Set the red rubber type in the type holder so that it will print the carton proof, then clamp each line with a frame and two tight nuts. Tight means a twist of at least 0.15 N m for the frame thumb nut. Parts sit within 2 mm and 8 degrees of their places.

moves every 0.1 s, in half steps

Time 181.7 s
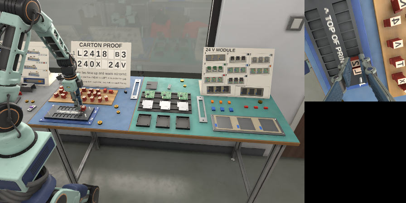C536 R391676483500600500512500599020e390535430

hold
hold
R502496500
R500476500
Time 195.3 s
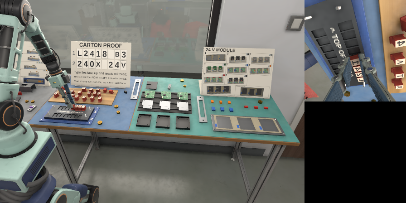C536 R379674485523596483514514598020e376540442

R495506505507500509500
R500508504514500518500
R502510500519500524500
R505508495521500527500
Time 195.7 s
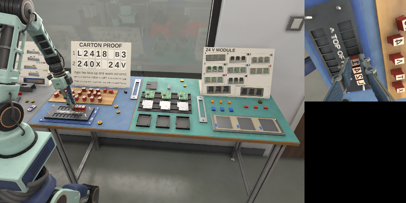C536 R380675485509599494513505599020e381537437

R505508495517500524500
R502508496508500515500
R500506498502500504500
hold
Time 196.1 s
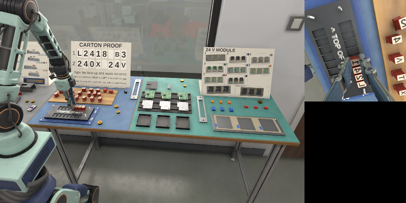C536 R381675485500600500513500599020e387535432

hold
R500500500500500500500
hold
hold
hold
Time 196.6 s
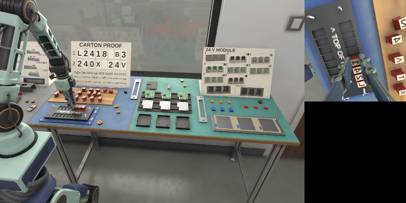C536 R381675485501600500513500599020e387535431

R500500500500500500511
hold
hold
hold
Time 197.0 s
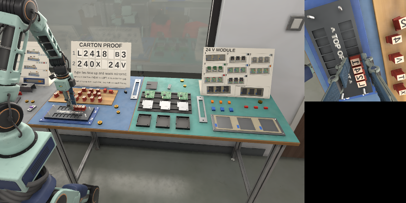C536 R381675485501600500513500599031e387535431

hold
R500486500
R498470500500500502500
R495464505
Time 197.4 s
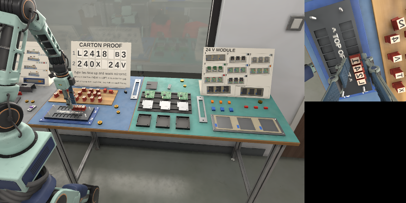C536 R381672485500600500513500599031e387534429

R490472515
R475484539
R461496562
R450502579
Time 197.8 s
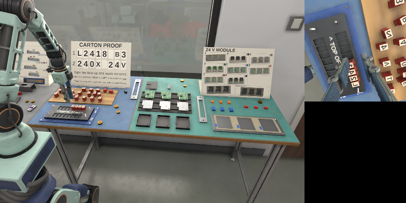C536 R376668493500600500513500599031e385535432

R446504586
R443504590
R445504588
R446502586
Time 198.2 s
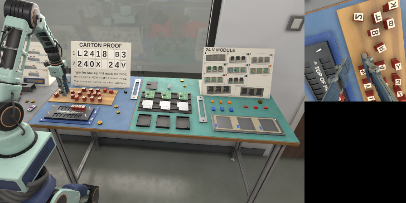C536 R364669512500600499513501599031e381544446

R448502581
R460502564
R475502541
R488500521
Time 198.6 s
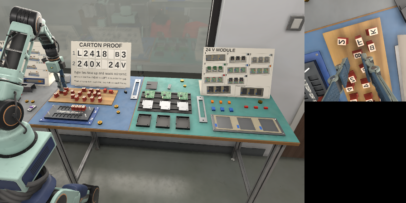C536 R355669525500600499513501599031e377552455

hold
hold
hold
R500508500
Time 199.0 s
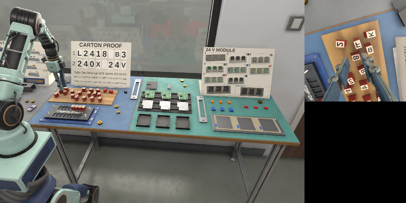C536 R355669526500600500513500599031e376553455

R500516502
R500528502
R500536502
R500532500
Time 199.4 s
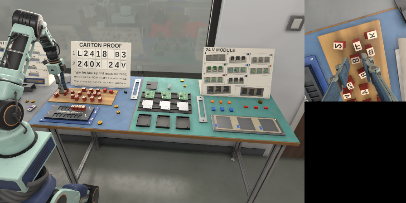C536 R354674527500600500513500599031e376555457

R500520500
R500508500
R500502500500498500500
hold
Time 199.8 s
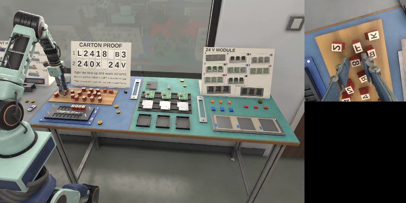C536 R354678527500600500512500599031e376557458

R502500500500500500482
hold
R500500500
hold
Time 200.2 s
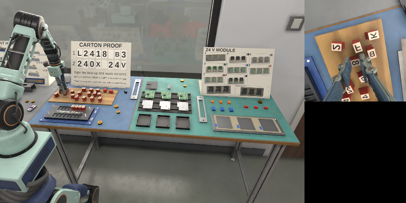C536 R355678527500600500512500599021e376557458

hold
hold
R500488500
R500468500500500500490
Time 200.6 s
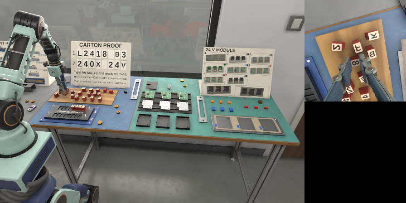C536 R355677527500600500512500599020e376556458

R500452498
R502448496
R508460483498500498500
R519482460495500493500
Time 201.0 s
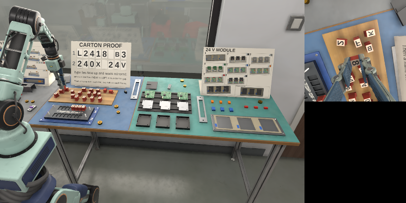C536 R355667525501600500512500599020e376551453

R530496437491500489500
R540500418489500487500
R547500407488500484500
R547500405488500484500
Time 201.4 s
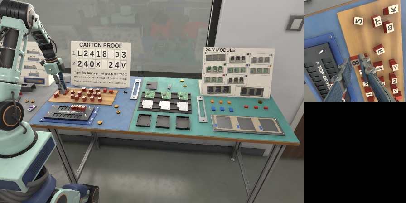C536 R363666508510599494512505599020e376543446

R545500409486500484500
R545502411486500484500
R535506426489500487500
R524514450493500491500
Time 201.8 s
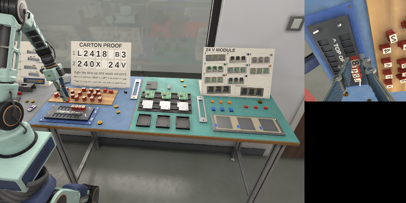C536 R372667490520597486513512598020e374537439

R513516475
R505510491
hold
hold
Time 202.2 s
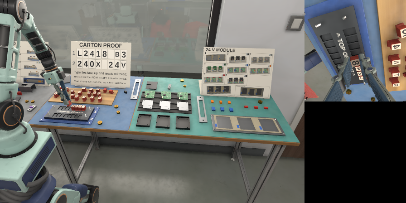C536 R374669486522596484513513598020e374537439

hold
R500514500500502500500
R500528498
R500528498
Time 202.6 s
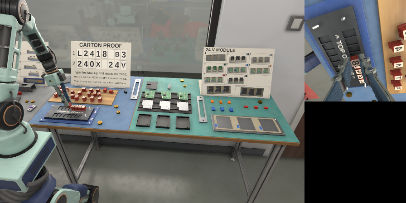C536 R374673486522596483514514598020e374539441

R500520498
R498512502
R496506504
R495500505502500502500
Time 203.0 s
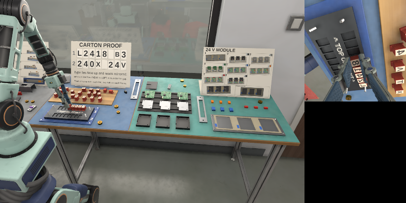C536 R374675486522596484514514598020e374540443

R498500504505500507500
R502502502512500516500
R504504498517498524500
R507506495519498526500
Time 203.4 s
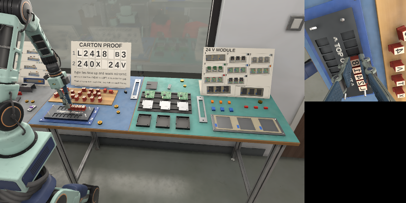C536 R375675486511599492513507599020e379537438

R507506493517500524500
R505504495511500513500
R502500498504500504500
R500500500
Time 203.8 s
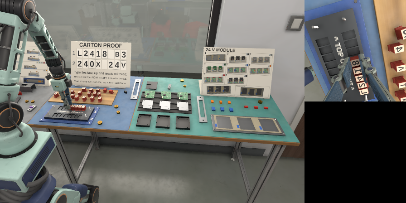C536 R376676485500600500512500599020e385535433

hold
R502500498500500500511
hold
R500500500
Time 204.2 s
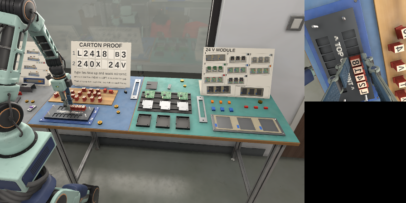C536 R376676485500600500512500599031e385535433

hold
R500498500
R500480500
R502460500
R507460507
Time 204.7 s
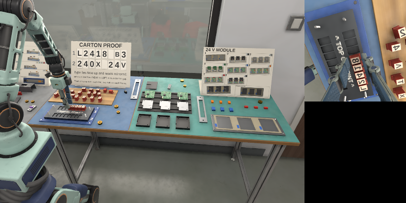C536 R376672485500600500512500599031e384533430

R516474518
R538488541
R555498561
R566502574500502500500
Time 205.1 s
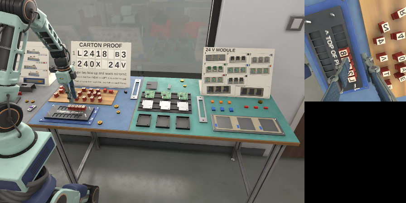C536 R383668493500600500512500599031e388536431

R570502577
R572502577
R571504579
R571504579
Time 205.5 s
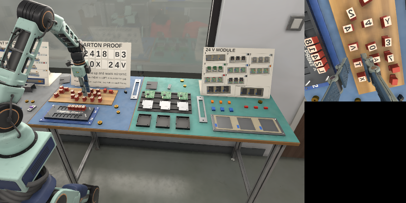C536 R399669510500600500513501599031e397545440

R571502581
R570502577502502498500
R562504570
R548502554
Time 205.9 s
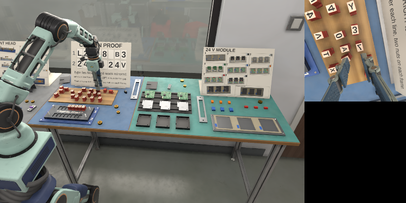C536 R412669525500600500514501599031e403559450

R530502536
R514500516
R504500504
hold
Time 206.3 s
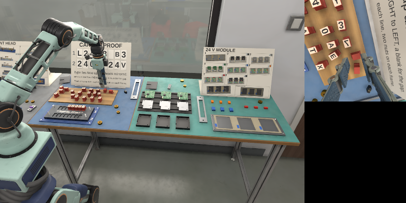C536 R418670531500600500514500599031e404563452

hold
R500508502500500500500
R500518502
R502530502500498500500
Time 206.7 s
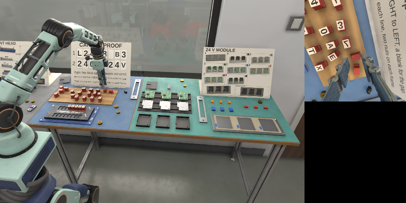C536 R418671532500600500514500599031e404564453

R502536502500496500500
R502532502500496500500
R500522502
R500512500
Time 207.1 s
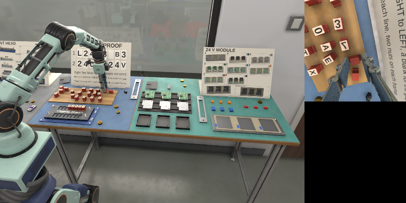C536 R418678532500600500511500599031e405568455

hold
hold
R500498500500500500482
hold
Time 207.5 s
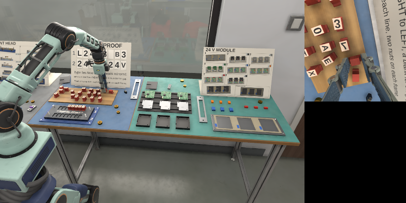C536 R418678532500600500511500599029e405568455

R500500500
hold
hold
hold
R500496500500500500490
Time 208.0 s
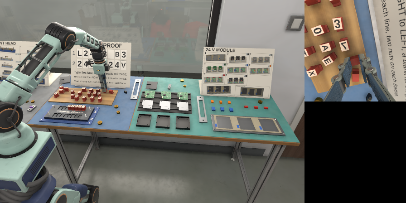C536 R418678532500600500511500599020e405568455

R500480500
R498460498
R498448498
R495448495
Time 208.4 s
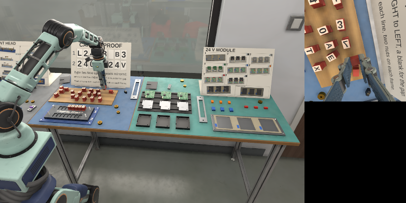C536 R418671532500600501511499599020e404564453

R478470479496500498500
R460490463495500495500
R440500447493500491500e470454480
R427500435493500489500
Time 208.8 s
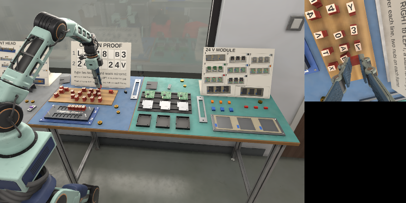C536 R410667524504600497511502599020e400555449

R424500431491500491500
R424500429491500491500
R426500431491500491500
R422500428491500491500
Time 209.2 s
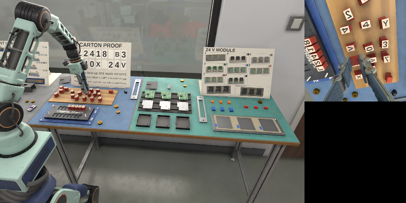C536 R393667509512599493511506599020e389545444

R422500428491502491500
R424500431491502491500
R427500433491502491500
R433502440491502491500
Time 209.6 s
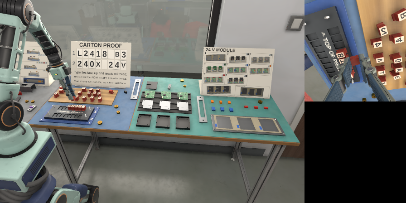C536 R377667494519597487513511599020e377539440

R451510456493500495500
R471518474496500498500
R487514488498500500500
hold
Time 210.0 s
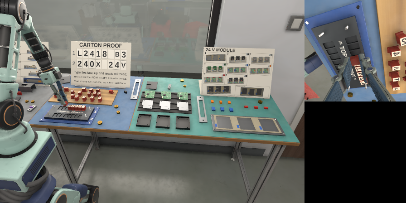C536 R369670487523596484514513598020e373538441

hold
hold
R502514498
R502528496
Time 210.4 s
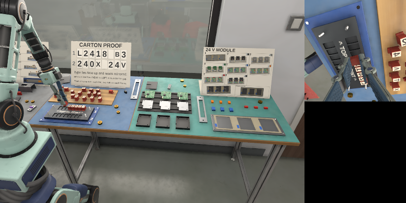C536 R369671487522596484514513598020e373539441

R502530496
R500520500
R498510502
R498504504
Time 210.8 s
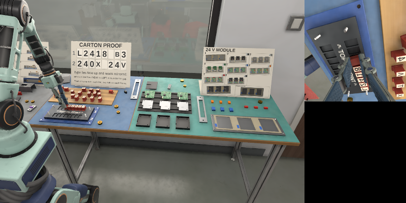C536 R369675486522596484514514598020e373541444

R495502505502500502500
R495502505505500507500
R500504500512500518500
R504504498519500526500
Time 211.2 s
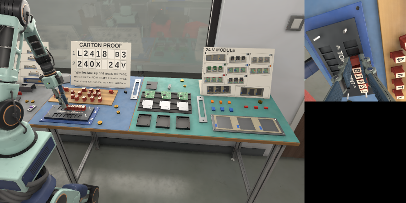C536 R369676487517598488513510599020e375540442

R507506495519500526500
R507506493518500522500
R505504495511500513500
hold
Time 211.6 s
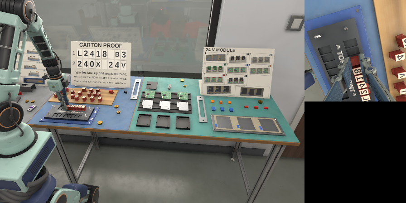C536 R371677486500600501513499599020e384536434

hold
R500502500500500500510
R500502500500500500508
hold
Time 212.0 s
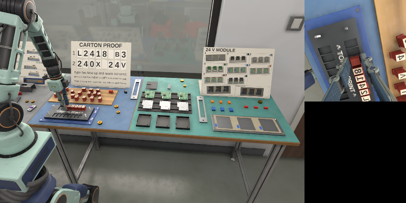C536 R371677486500600500512500599028e384536435

hold
R500496500
R500476500
R500456502
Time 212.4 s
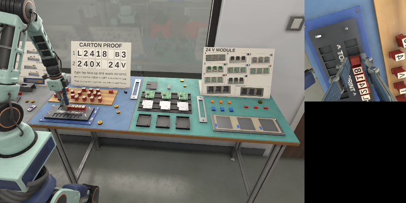C536 R371676486500600500512500599028e384535433

R497456510500508500500
R491470525500522500500
R482488554500546502500
R473500579500566502500
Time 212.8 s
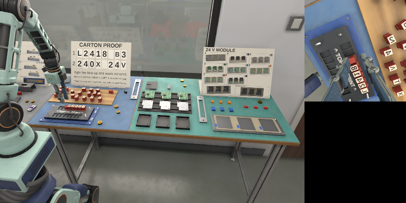C536 R369668492500600501530499595028e381534432

R468504597500580500500
R466504603500586500500
R464504604500588500500
R466504603502588500500
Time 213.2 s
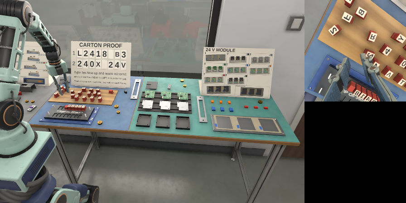C536 R362669514500600499581500559028e374544447

R466502603502586500500
R467502595502578500500
R475504572504560500500
R485502545504540500500
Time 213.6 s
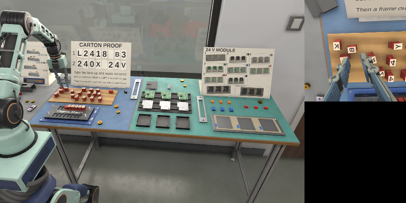C536 R355670533500600499600500506028e365555458

R495498522502520500500
hold
hold
R500500500
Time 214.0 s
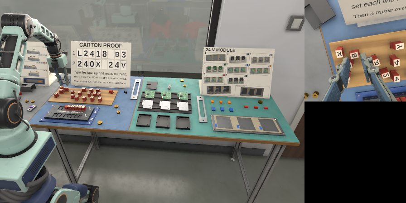C536 R354669536500600499600500497028e364557460

hold
R500508500
R500516500
R500528502500502500500
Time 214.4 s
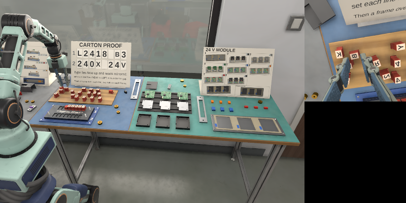C536 R354671536500600500600500497028e364558460

R500536502
R500532502
R500520500502502500485
R500510500
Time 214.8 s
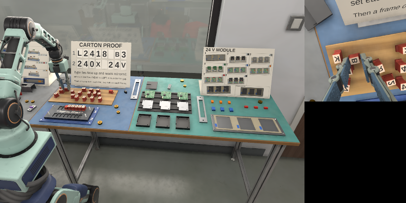C536 R354678536500600500600500496026e363561462

hold
hold
R500496500
R500476500
